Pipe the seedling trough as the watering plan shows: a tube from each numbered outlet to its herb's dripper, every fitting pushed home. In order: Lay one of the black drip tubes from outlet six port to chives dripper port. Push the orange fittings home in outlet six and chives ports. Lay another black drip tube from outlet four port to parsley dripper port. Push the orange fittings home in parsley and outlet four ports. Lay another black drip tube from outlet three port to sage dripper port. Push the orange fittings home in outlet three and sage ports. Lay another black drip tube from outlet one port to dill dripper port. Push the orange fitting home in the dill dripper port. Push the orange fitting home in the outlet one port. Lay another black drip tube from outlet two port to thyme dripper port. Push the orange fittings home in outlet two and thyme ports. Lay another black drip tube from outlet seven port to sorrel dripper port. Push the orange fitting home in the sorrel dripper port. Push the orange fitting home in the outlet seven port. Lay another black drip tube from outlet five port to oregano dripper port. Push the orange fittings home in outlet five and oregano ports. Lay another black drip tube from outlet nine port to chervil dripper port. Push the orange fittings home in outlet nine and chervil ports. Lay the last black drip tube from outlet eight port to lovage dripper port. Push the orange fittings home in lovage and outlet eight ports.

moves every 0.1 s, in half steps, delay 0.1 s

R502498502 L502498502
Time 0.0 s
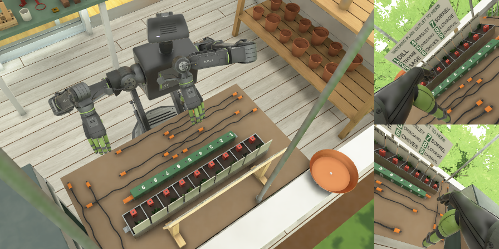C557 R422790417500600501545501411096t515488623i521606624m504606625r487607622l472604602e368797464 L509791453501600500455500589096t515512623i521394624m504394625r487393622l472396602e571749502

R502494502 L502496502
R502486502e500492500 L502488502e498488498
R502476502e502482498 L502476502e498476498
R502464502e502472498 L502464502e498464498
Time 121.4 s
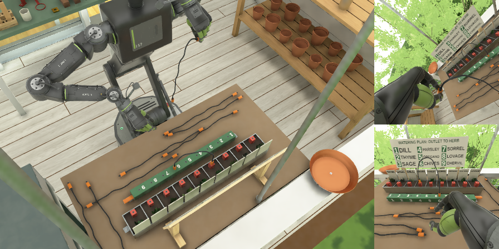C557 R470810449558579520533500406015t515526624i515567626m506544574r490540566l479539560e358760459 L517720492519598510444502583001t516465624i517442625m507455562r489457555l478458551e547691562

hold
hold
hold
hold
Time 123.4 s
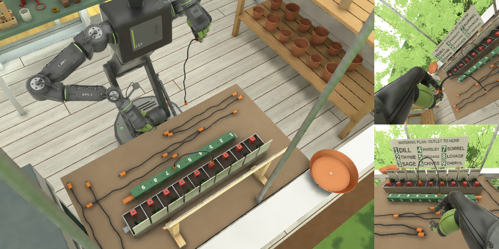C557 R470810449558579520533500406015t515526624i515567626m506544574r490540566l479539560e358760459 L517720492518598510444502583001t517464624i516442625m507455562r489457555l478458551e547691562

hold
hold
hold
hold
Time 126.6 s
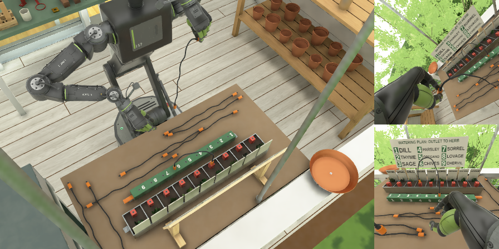C557 R470810449558579520533500406015t515526624i515567626m506544574r490540566l479539560e358760459 L517720492519598510444502583001t515465624i516442625m507455562r489457555l478458551e547691562

hold
hold
hold
hold
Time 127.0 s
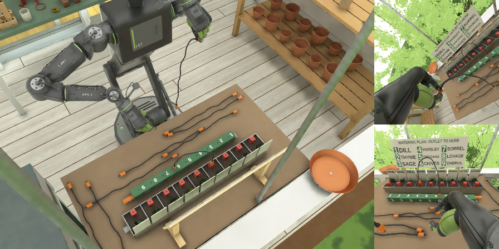C557 R470810449558579520533500406015t515526624i515567626m506544574r490540566l479539560e358760459 L517720492519598510444502583001t515465624i516442625m507455562r489457555l478458551e547691562

hold
Lt503488496
hold
hold
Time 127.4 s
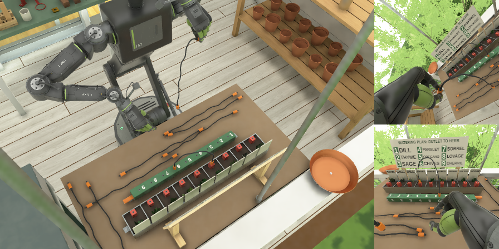C557 R470810449558579520533500406015t515526624i515567626m506544574r490540566l479539560e358760459 L517720492518598510444502583001t515465624i516442625m507455562r489457555l478458551e547691562

hold
hold
hold
hold
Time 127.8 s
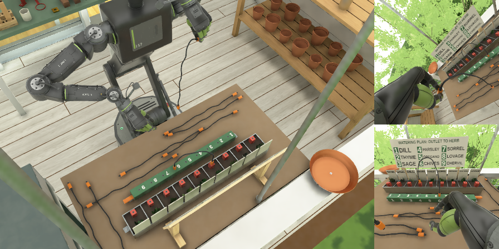C557 R470810449558579520533500406015t515526624i515567626m506544574r490540566l479539560e358760459 L517720492519598510444502583001t516465624i516443625m507455562r489457555l478458551e547691562

hold
hold
hold
hold
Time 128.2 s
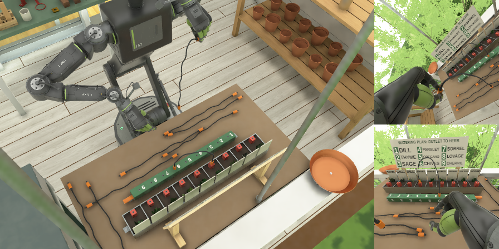C557 R470810449558579520533500406015t515526624i515567626m506544574r490540566l479539560e358760459 L517720492519598510444502583001t516465624i516443625m507455562r489457555l478458551e547691562

hold
hold
hold
hold
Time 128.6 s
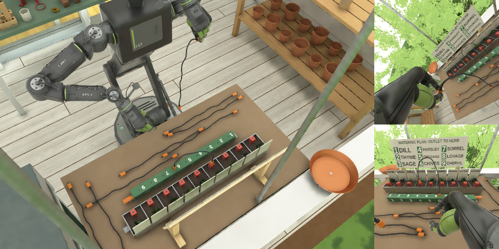C557 R470810449558579520533500406015t515526624i515567626m506544574r490540566l479539560e358760459 L517720492518598510444502583001t516465624i516443625m507455562r489457555l478458551e547691562

hold
hold
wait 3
R530500539504498501500
R557502577509494502500e566524460
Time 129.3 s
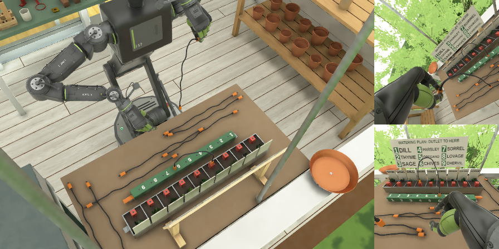C557 R471810449558579520533500406015t515526624i515567626m506544574r490540566l479539560e361761458 L517720492519598510444502583001t516465624i516443625m507455562r489457555l478458551e547691562

R571502589509492504500e589530451 Lt501488496
R570500583507494505500e598532456
R558498561e584528468
R545496536502498500500e564522482
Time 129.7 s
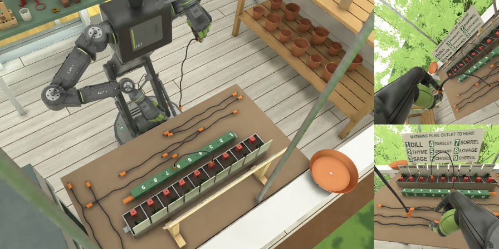C557 R486810467555579528537507408015t515526624i515567626m506544574r490540566l479539560e380768448 L517720492518598510444502582001t516465624i516443625m507455562r489457555l478458551e547691562

R539498525e557516488
R536500520500500500500e553512488
R525498512
hold
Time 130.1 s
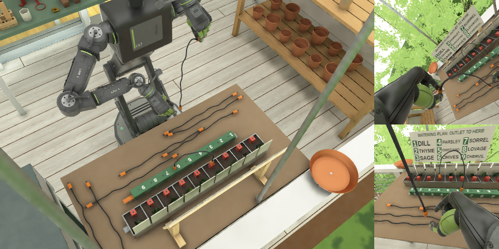C557 R493810472555578529538507408015t515526624i515567626m506544574r490540566l479539560e389770446 L517720492519598510444502583001t516465624i516443625m507455562r489457555l478458551e547690562

hold
hold
hold
hold
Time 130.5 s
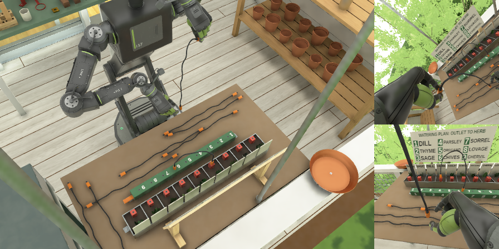C557 R494810472555578529538507408015t515526624i515567626m506544574r490540566l479539560e391771446 L517720492518598510444502583001t516465624i516443625m507455562r489457555l478458551e547691562

R498500500
hold
hold
R500498502
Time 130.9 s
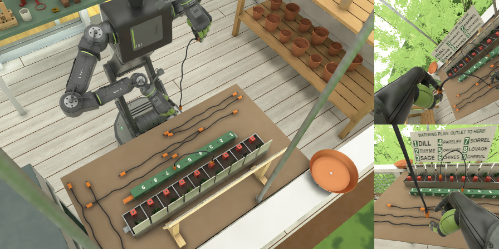C557 R494811472555578529538507408015t515526624i515567626m506544574r490540566l479539560e390771446 L517720492518598510444502583001t516465624i516443625m507455562r489457555l478458551e547691562

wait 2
R511496506502500498500t501503500i501496499
R522496508504500497500t501508499i501491498m500500498r500500498l500500499
R526498507506500497500t500503499i500496499m500500499r500500499l500501500
R524498508506500497500t501507498i501493498m500500498r500500498l500501498
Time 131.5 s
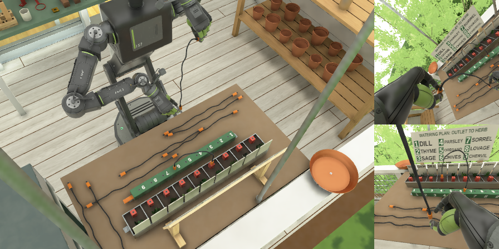C557 R497810473556577530538509408007t515531624i516562624m506544573r490540565l479539559e393771446 L517720492518598510444502583001t516465624i516443625m507455562r489457555l478458551e547691562

R516496507t499497501i499504501m500500501r500500501l500500501
hold
Ri499506501
Rt500498500
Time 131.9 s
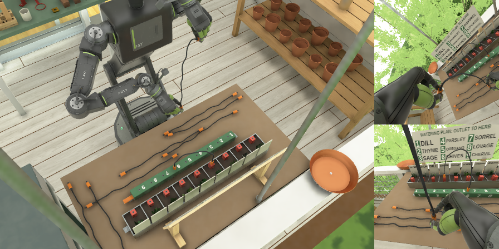C557 R500810474557576532538510408010t515529624i515564625m506544574r490540566l478539560e396772446 L517720492518598510444502583001t516465624i516443625m507455562r489457555l478458551e547691562

Ri500501500
hold
Rt500505500i500497500
R500498500i500496500
R502498500
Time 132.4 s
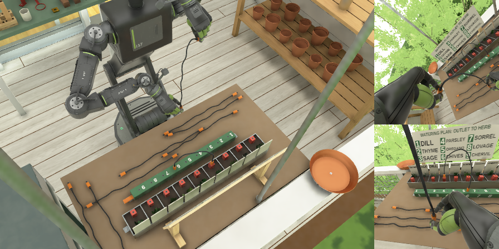C557 R500810473557576532538510408009t515530624i515564625m506544574r490540566l478539560e396772446 L517720492518598510444502583001t516465624i516443625m507455562r489457555l478458551e547691562

Rt500504500i500496500
Rt500504500i500496500
Rt500504500i500496500
Rt500502499i500498499
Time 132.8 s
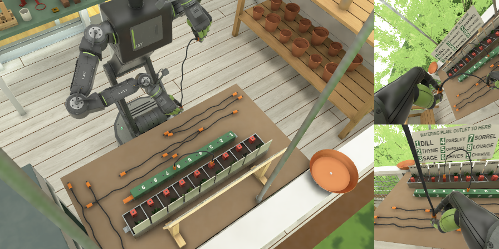C557 R501810473557576532538510408003t515534625i515561626m506544574r490540566l478539560e396772446 L517720492518598510444502583001t516465624i516443625m507455562r489457555l478458551e547691562

Rt501509497i501491497m500500498r500500498l501500498
Rt502516494i503485494m500500497r500500497 Lt500488496
Rt502518493i503483493l501500497
Rm500500497r500500497l501500497
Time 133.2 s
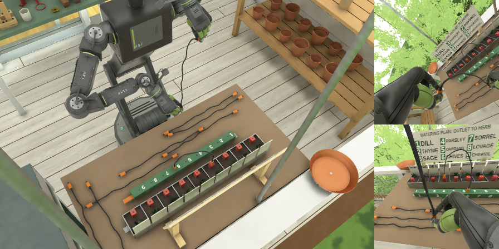C557 R501810473557576532538510408001t515536624i516559625m506544572r490540564l479539558e396772446 L517720492518598510444502583001t515465624i516442625m507455562r489457555l478458551e547691562

Rm500500497r500500497
Rm500500497l500500498
Rt501514495i502486495r500500498l500500498
Rt501506498i501494498m499500500r500501500l500500499
Rt500499500i500501500m500500502r500500501l500500501
Rt500497500i500503500
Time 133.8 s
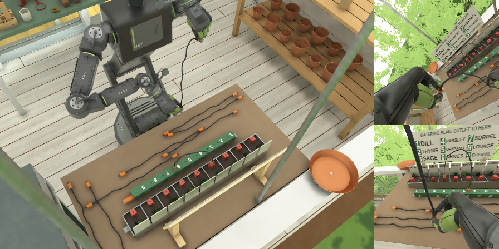C557 R501810473557576532538510408002t515535624i516560625m506544569r490540561l479539555e396772446 L517720492518598510444502583001t515465624i516442625m507455562r489457555l478458551e547691562

hold
hold
Rt500499500r500500501
R503498504t500498500m500500502r500500502l500500502
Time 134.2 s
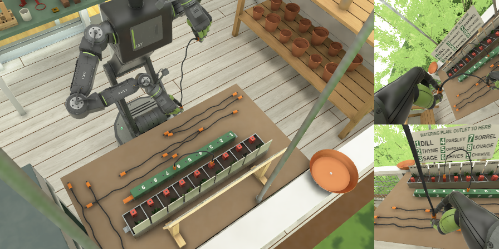C557 R501810473557576532538510408005t515533624i516562625m507544570r490540562l479539556e396772446 L517720492518598510444502583001t515465624i516442625m507455562r489457555l478458551e547691562

R505496503i499501500
Rt500498501i499502501r500500502
Rm500500502r500500502l500500502
Rr500500502
Rt500499500
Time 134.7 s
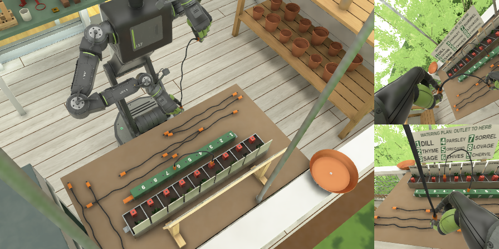C557 R501810473557576532538510408009t515530625i515564626m507544573r490540565l478539558e397772445 L517720492518598510444502583001t515465624i516442625m507455562r489457555l478458551e547691562

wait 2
Rt501504500i501495500r500500501
Rt500505500i501493500
Rt500505500i501493500
Rt500505500i501493500 Lt502488496
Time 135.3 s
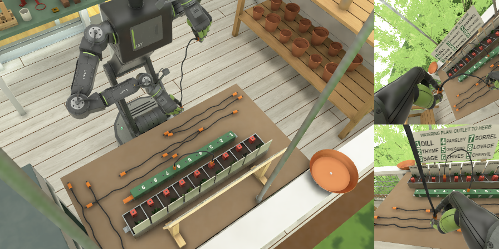C557 R501810473557576532538510408004t515533625i516559626m507544574r490540566l478539559e397772445 L517720492518598510444502583001t515465624i516442625m507455562r489457555l478458551e547691562

Rt501506498i501493497r500500499
Rt501513496i502487495m500499497r500500497l501500498
Rt502519492i503481491m500500497
R500498502t502519493m500500497r500500497l501501497
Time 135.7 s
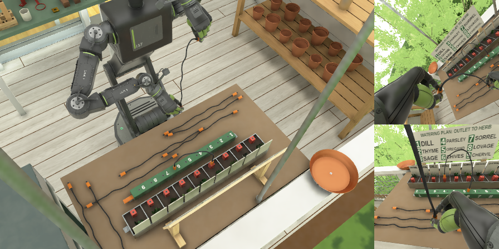C557 R501810473557576532538510408001t515534624i516557626m507544572r490540564l479539558e397772445 L517720492518598510444502583001t515465624i516442625m507455562r489457555l478458551e547691562

Rt502519493i503481492m500500497r500500497
Rm500500497l501500498
Rm500500497r500500497l500500498
hold
Rm500500497r500500497l500500498
hold
Rm500500497r499501498l500501498
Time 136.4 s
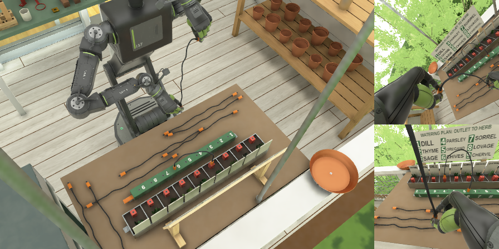C557 R501810473557576532538510408001t515534624i516557625m507544566r491540558l479540553e397772445 L517720492518598510444502583001t515465624i516442625m507455562r489457555l478458551e547691562

Rt502516494i503484494l500500499
Rt501507498i501493498m500500499r500501500
Rt500499500i500501500m500500502r501499501l500499501
Rt500497500i500502500m500500502
Rt500495500i499504500
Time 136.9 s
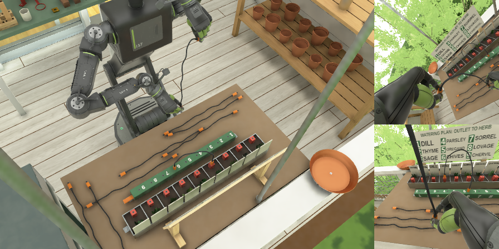C557 R501810473557576532538510408003t515533624i516558626m507544566r491540558l479540553e397772445 L517720492518598510444502583001t515465624i516442625m507455562r489457555l478458551e547691562

hold
Rt500498500i499504500m500500501r500500501l500500501
Rm500499503r500500502l500500503
Rt500501500m500498504r499501505
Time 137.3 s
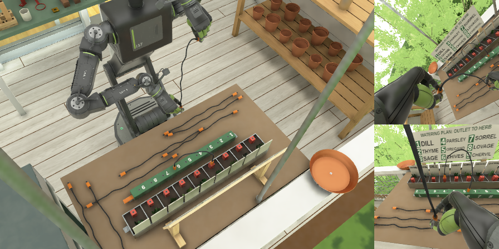C557 R501810473557576532538510408009t515529624i515562626m507544567r491540559l478539553e397772445 L517720492518598510444502583001t515465624i516442625m507455562r489457555l478458551e547691562

R498498502m499499504l501500503
R498500502m499499503l501500504
R498500502r500500502l500500502
Rm500500502r500500502l500500502
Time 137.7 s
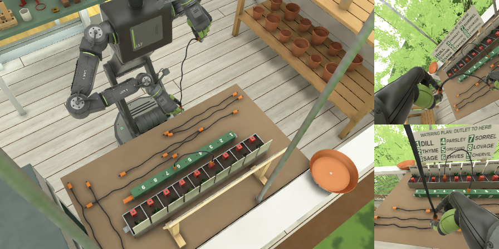C557 R501810473557576532538510408008t515530624i515563626m506542572r490540564l479539558e397773445 L517720492518598510444502583001t515465624i516442625m507455562r489457555l478458551e547691562

hold
hold
R496498501m500501501
R494498499m500501501
Rm500501501
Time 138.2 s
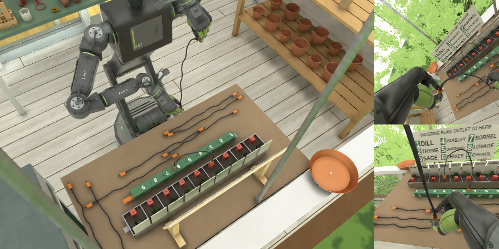C557 R501810473557576532538510408008t515530624i515564626m506543573r490540566l479539559e396773446 L517720492518598510444502583001t515465624i516442625m507455562r489457555l478458551e547691562

hold
hold
Rt500504500i501494500
R498500502
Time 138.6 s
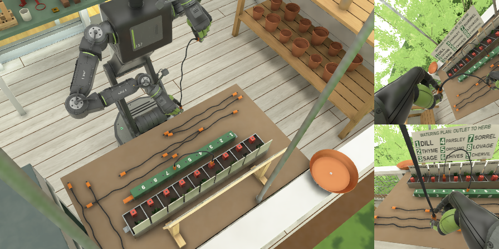C557 R500810473557576532538510408008t515531624i515563626m506544574r490540566l479539559e395772446 L517720492518598510444502583001t515465624i516442625m507455562r489457555l478458551e547691562

Rt500504500i501493500
Rt500499500
Rt501506498i501492497m500500499l500500499
Rt501514495i502486494m500500497r500500497l500500497
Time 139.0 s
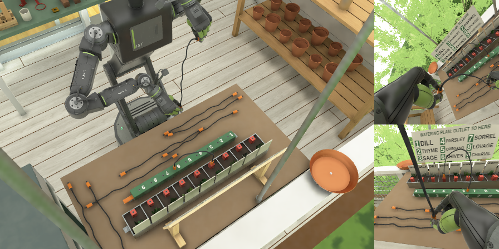C557 R500810473557576532538510408004t515532624i516557626m506544574r490540566l479539559e395773446 L517720492518598510444502583001t515465624i516442625m507455562r489457555l478458551e547691562

Rt502520493i503483492l501500497
Rm500500497r500500497
Rm500500497r500500497l501501498
Rm500500497l501501498
R498500500498500502500m500500497r500500497l500500498 L501504504
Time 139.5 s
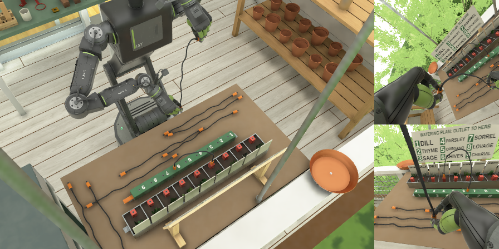C557 R500810473557576532538510408002t515534624i516557625m506544570r490540562l479539556e395773446 L517720492518598510444502583001t515465624i516442625m507455562r489457555l478458551e547691562

R487508496492498514500m500500497r500500497l500500498 L510534510505500495500
R478518490484496525500e515476491 L519570517508500488500
R473524487481494532500m500500497r500501497l500501498 L524586522510500486500
R473526487479494532500 L526586522510500486500
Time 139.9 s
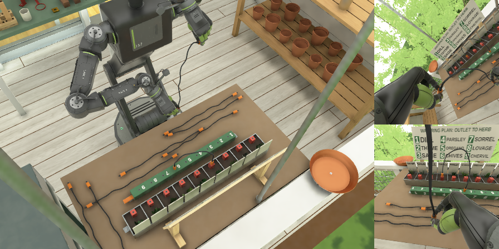C557 R496814471546585526539508408002t515534624i516557625m507544567r490540559l479540553e398769444 L520730494524596514444502583001t515465624i516442625m507455562r489457555l478458551e551694562

R474526489479496532500m500500497l500501498 L524584522510500486500t502488496e515516495
R474526489481496532500 L522584522510500486500
R474526489481496532500m500501498r499501499l500501499 L522586522510500486500t502486496i502514495
R473528487479496532500 L524588520510500486500t502488496i502512495
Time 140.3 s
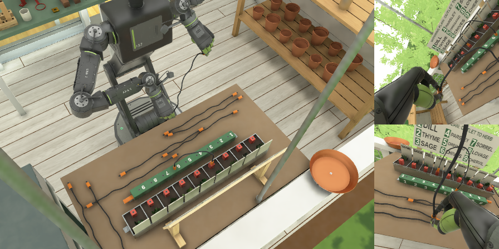C557 R490820467523596515541504409002t515534624i516557625m507544563r490541557l478541551e403767443 L527749499534592521444502583001t516465624i516443625m507455562r489457555l478458551e554698559

R473528487479494532500e536488497 L524586520510500486500
R474526489479494532500 L524586520512500486500
R474526489481496532500 L522586520510500486500e504522465
R473526487481496532500 L520588521509500484500e501524459
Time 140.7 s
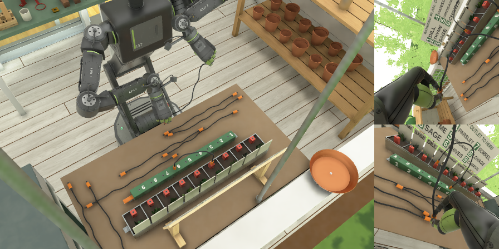C557 R483827464499600500544501410002t515534624i516557625m507545563r490542556l478542551e411765443 L533769503544585528444501583001t516465624i516443625m507455562r489457555l478458551e556704553

R474524489479494532500 L518592519510500486500t501486495i502513495e499536449
R476522490479496532500 L517596515508500488500t501488496i502512496e500546443
R478518490481496532500 L514598512508502488500t501486495i502514495e497552438
R478518490481494532500 L514602510508502488500t501487496e492562434
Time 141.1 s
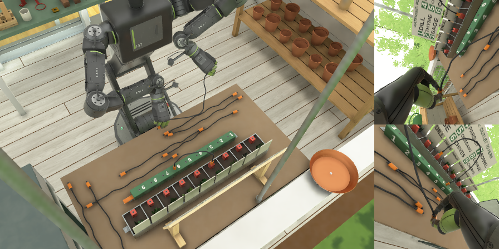C557 R476832460475596485547499412002t515534624i516557625m507545563r490542556l478542551e419765444 L538789506552578534444502583001t516465624i516442625m507455562r489457555l478458551e556713540

R476520490479494532500 L512602510508500488500t501484494i503517493e488570435
R476520492479496532500 L510600510508500488500t502481493i504520492e487576439
R476518492481496530500 L510602510506500489500t502478491i504522490e484582444
R476518490481496530500 L512602512506500489500t503475490i503525488e490598457
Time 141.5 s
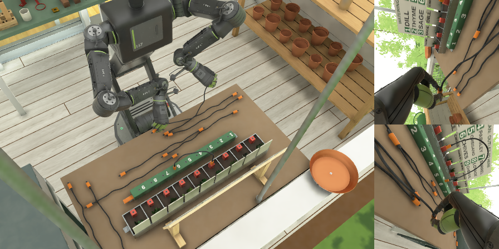C557 R471837457454583470551498414002t515534624i516557625m507545563r490542556l478542551e428767446 L541812508559571539444501583001t516465624i521443625m507455562r489457555l478458551e553730527

R476520490481496532500 L512602512508500488500t505472487i499527485e506622479
R476520492481494532500e541504515 L514600512508500488500t508472488e509622492
R482516493486496523500e539496513 L512582510504500491500t508475489i504524488e502594500
R489510496490498514500e528496509 L510560508503502493500t508472488i504526487e504568509
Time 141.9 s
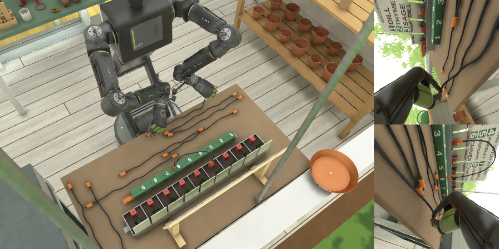C557 R465841454438566458555498416002t515534624i516557625m507545563r490542556l478542551e436769449 L544834510565563543444501583000t513464623i517444625m507455562r489457555l478458551e553754524

R491506498495500507500e513500506 L505540507t507475490i504523489e506548511
R494506499498500502500 L503528508t505483494i503515494e503528508
R496506501 L503524506t503488496i502511496e498518502
R498504500t503518494r500501500 L505522503
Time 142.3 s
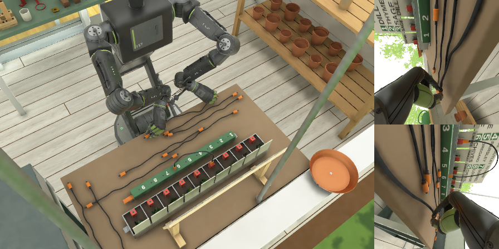C557 R463843453435561455555498417002t515534624i516557625m507545563r490542556l478542551e438769450 L546843511566561543445502583001t517465624i517443625m507455562r489457555l478458551e554762525

R498502500 L503512504t501488496
hold
L498500502
hold
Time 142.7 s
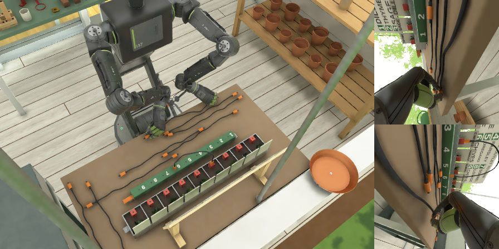C557 R463843453435562455555498417002t515534624i516557625m507545563r490543556l478542551e438769450 L547846511566561543445502583001t517465624i516443625m507455562r489457555l478458551e554763525

hold
R500498502 L498502502t501485495i502515494
L498504502t502482493i503518492
L500506502t503479492i504520491
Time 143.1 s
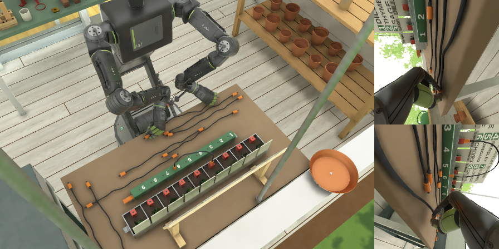C557 R463843453435562455555498417002t515534624i516557625m507545563r490543556l478542551e438769450 L547846511566561543445502583001t516465624i516443625m507455562r489457555l478458551e554763525

L500508502t504476490i505523489
Lt504473488i505526487
Lt506472487i506527486
Lt506473488
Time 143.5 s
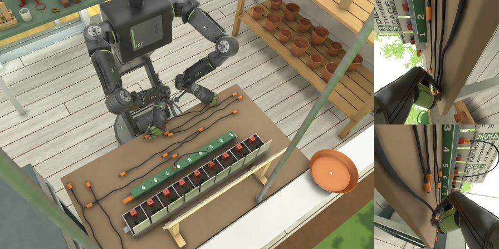C557 R463843453435562455555498417002t515534624i516557625m507545563r490543556l478542551e438769450 L547846511567561543445502583000t514464623i516443625m507455562r489457555l478458551e553764525

Lt507473488
L500498502500500500500
hold
hold
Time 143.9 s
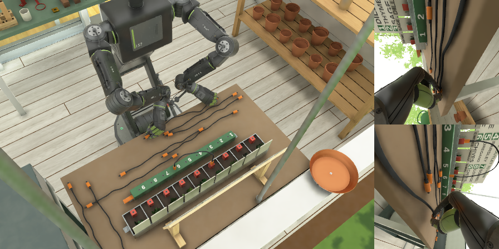C557 R463843453435562455555498417002t515534624i516557625m507545563r490543556l478542551e438769450 L547846511566561543444502583000t515464624i516443625m507455562r489457555l478458551e553763525

hold
L498498502
hold
hold
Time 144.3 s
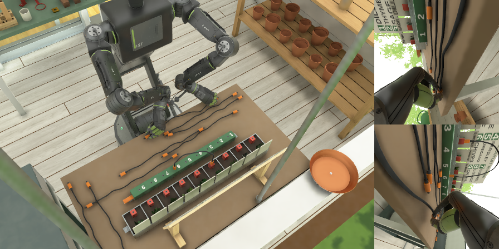C557 R463843453435562455555498417002t515534624i516557625m507545563r490543556l478542551e438769450 L547846511566561543445502583000t516464624i516443625m507455562r489457555l478458551e553763525

hold
hold
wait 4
Lt503484494i503515494
Lt500499500i500502500
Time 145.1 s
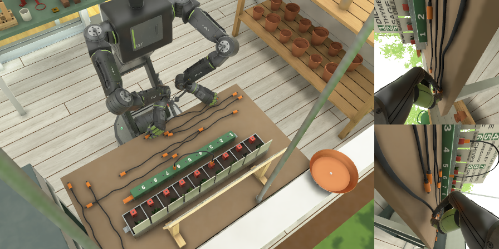C557 R463843453435562455555498417002t515534624i516557625m507545563r490543556l478542551e438769450 L547846511566561543445502583000t516464624i516443625m507455562r489457555l478458551e554763525

Lt500502500i500498500
Lt500504500i499497500
Lt500504499i499496499
Li500497500
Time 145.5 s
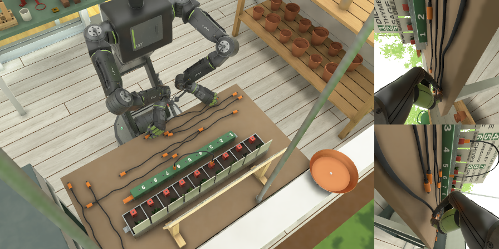C557 R463843453435562455555498417002t515534624i516557625m507545563r490543556l478542551e438769450 L547846511566561543445502583005t515467624i516440625m507455562r489457555l478458551e553764525

Lr500500501
Lt500502501i500499501m500500502r500501502l500500501
Li499498500m500502507r500502506l501502505
Lm500503507r501503505l501501504
